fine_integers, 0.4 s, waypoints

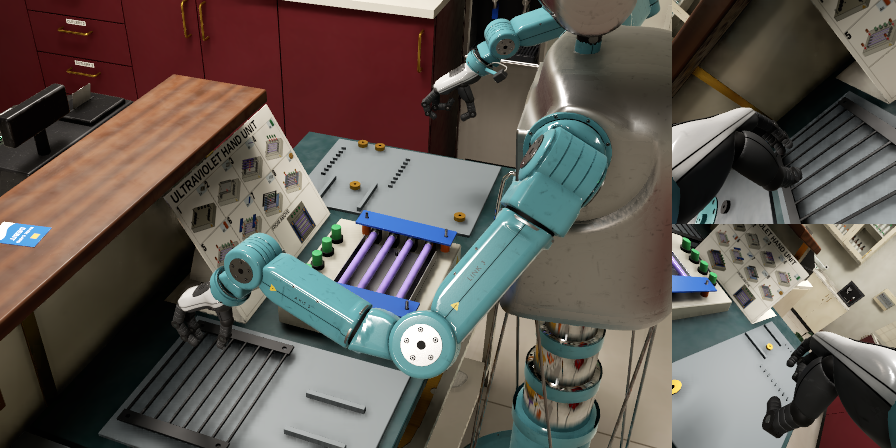R 345 -440 203, 0 0 -100, 98 17 0, 34, tips 15 13 110, 15 81 111, 6 43 74. L 569 363 154, 0 0 -100, -100 0 0, 30, tips 15 -24 124, 23 -69 125, 7 -70 125. Base. Camera 17 1253 1070, 28 -78 -56, -94 -33 -2
34476,-44003,20326,-20168,-24047,17,3439,1544,1287,11010,1502,8109,11093,606,4341,7427,56911,36330,15420,-22220,22154,11,3018,1485,-2408,12431,2348,-6895,12529,677,-6957,12510,0,0,0

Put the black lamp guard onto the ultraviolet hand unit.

34478,-44031,20302,-20158,-24046,21,3415,1495,1217,11043,1503,8103,11098,608,4343,7439,56879,36310,15435,-22217,22151,3,2970,1503,-2482,12418,2337,-6910,12525,675,-6963,12507,202,1265,-602
